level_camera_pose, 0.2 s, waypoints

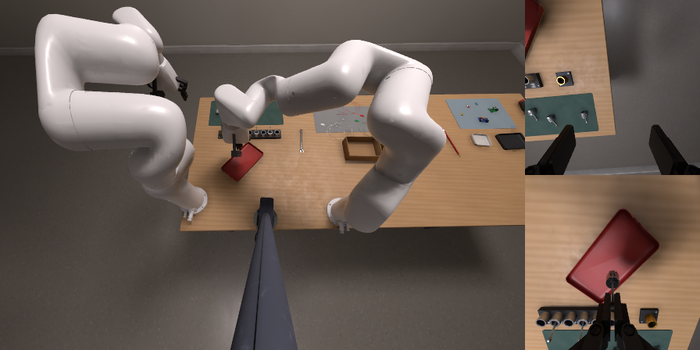R -104 656 408, 0 100 0, -100 0 -1, 4. L -370 553 578, 0 100 0, -100 0 8, 89. Camera 783, 0 93 37, 100 0 0
R474664352500600500400500499004 L407638394500600500400500508089

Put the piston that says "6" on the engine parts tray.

R473667349500600500400500499000
